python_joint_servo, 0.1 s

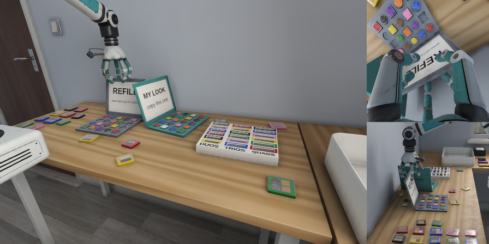R joints -2 26 86 0 67 5, 644 26 186, 0 0 -100, 100 -4 0, 65, tips 0 -40 146, 38 -13 146, 24 33 146, -24 33 146, -38 -13 146. Torso joints 531. Base. Camera -115 -586 333, 86 33 -38, 34 -94 -4
arm.servo_j([-0.043, 0.462, 1.500, 0.001, 1.174, 0.087])
arm.gripper.move(0.065)
arm.move_thumb(0.000, -0.040, 0.146)
arm.move_index(0.038, -0.013, 0.146)
arm.move_middle(0.024, 0.033, 0.146)
arm.move_ring(-0.024, 0.033, 0.146)
arm.move_little(-0.038, -0.013, 0.146)
torso.move(0.531)
base.move(0.000, 0.000, 0.000)

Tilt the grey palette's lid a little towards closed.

arm.servo_j([-0.048, 0.386, 1.610, 0.001, 1.138, 0.092])
arm.move_thumb(0.000, -0.041, 0.146)
arm.move_index(0.039, -0.013, 0.146)
arm.move_little(-0.039, -0.013, 0.146)
